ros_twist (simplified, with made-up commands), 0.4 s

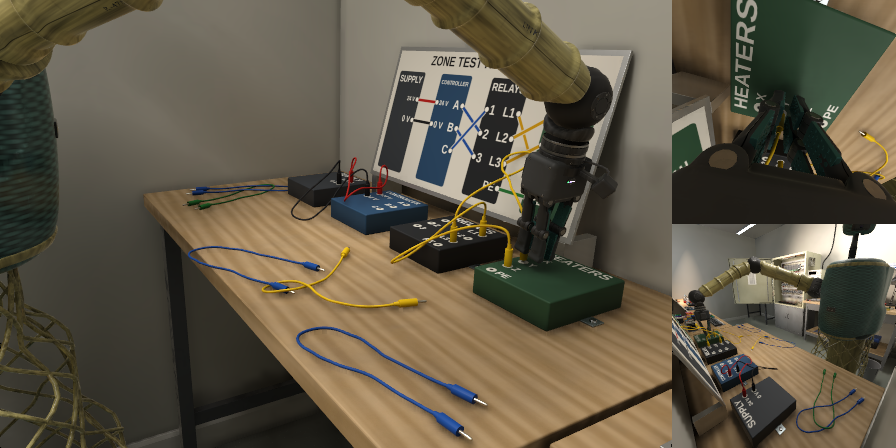R 844 -515 931, -1 18 -98, -100 -4 0, 11. Base. Camera 194 -1133 1230, 42 86 -30, 90 -44 0

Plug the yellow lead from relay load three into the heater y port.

twist: {linear: {x: 0.000, y: -0.001, z: -0.024}, angular: {x: -0.01, y: 0.00, z: 0.00}}
gripper: {position: 0.000}
cmd_vel: {linear: {x: 0.000, y: 0.000}, angular: {z: 0.000}}
